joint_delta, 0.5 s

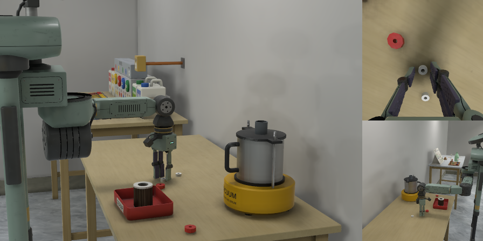R joints -96 91 91 92 89 89 155, 581 421 27, 0 -1 -100, -49 87 -1, 36. Torso joints 613. Base. Camera 153 -1314 557, 27 95 -19, 96 -27 0

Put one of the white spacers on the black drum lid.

R499497505505508493496477 B500500500
